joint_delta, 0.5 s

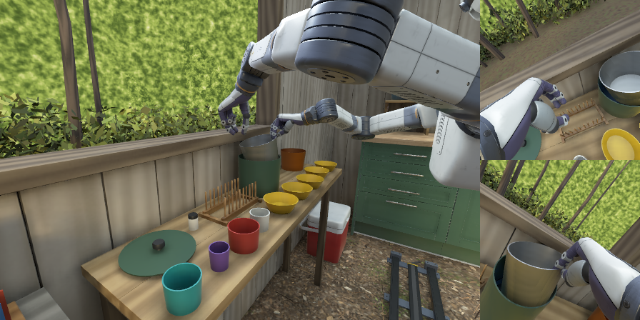R joints 69 32 -68 113 11 -81 75, 638 -69 235, 54 7 -84, 84 -4 54, 0, tips 1 49 119, 21 44 123, 6 56 127, -10 43 56, -22 41 51. L joints 112 49 -101 95 86 -59 55, 637 193 284, 0 -26 -97, -100 0 0, 20, tips 15 -29 124, 24 -64 125, 6 -64 125, -10 -40 66, -21 -39 60. Torso joints 656. Base. Camera 226 785 362, 55 -80 -24, -82 -57 0

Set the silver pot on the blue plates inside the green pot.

R468510488501468525511500t517523489i498491496m498480489r500500500l501500501 L500500500500500500500500t500500500i500500500m500500500r500500500l499500500 B500500500
